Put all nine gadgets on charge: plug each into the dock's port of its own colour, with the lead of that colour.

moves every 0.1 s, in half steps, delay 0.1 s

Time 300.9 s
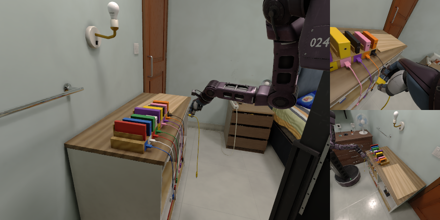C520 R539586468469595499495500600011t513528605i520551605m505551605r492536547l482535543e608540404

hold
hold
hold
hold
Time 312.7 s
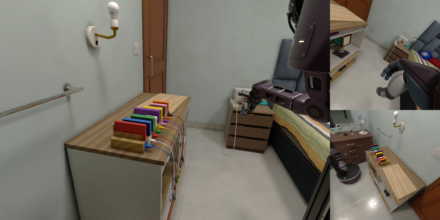C520 R614587472484598507538500593026t512520604i520559605m505559605r492534555l482532550e630543381

B507506439
B506505445
B506505454
B505504461
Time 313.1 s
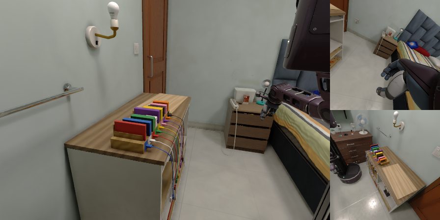C520 R635587465486598510555500584026t512520604i520559605m505559605r492534555l482532550e634543373

B503503470
B502502479
B501501488
hold
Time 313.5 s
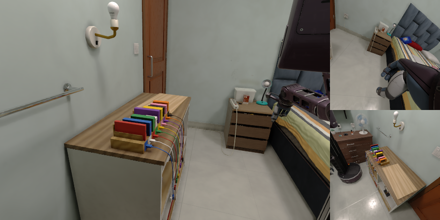C520 R646587460487598511563500578026t512520604i520559605m505559605r492534555l482532550e635543368

hold
hold
hold
hold
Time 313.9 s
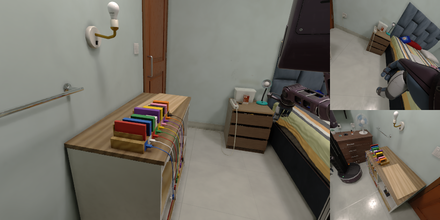C520 R646587459487598511563500577026t512520604i520559605m505559605r492534555l482532550e635543368

R490502501500498502500
R473508507503494506500
R445518515505488509500e495504505
R416526518508480517500e493504507
R386532520511474525500e487506510
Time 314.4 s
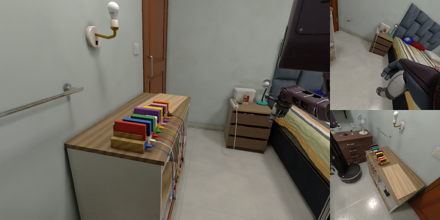C520 R641589461482598512559501580026t512520604i520559605m505559605r492534555l482532550e634543369

R357536515514470531500e483508510
R332536508515468537500e481508512
R312532497515466542500e480510515
R298524480516466548500e476510515
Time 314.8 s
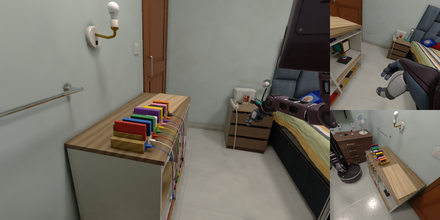C520 R610596464459590515540504591026t512520604i520559605m505559605r492534555l482532550e631545371

R298514462516472552500e476510515
R300506444515476557500e474508515
R312500428511480557500
R333496416507486554500
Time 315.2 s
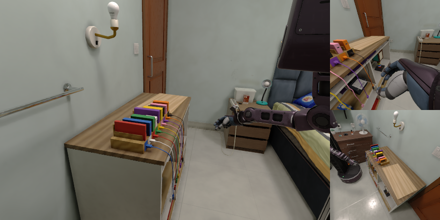C520 R566599457426566512518503598026t512520604i520559605m505559605r492534555l482532550e624548373

R356494407504492550500
R381494402502496546500e476506517
R408500402499502538500e478504519
R434506407498506531500e478504515
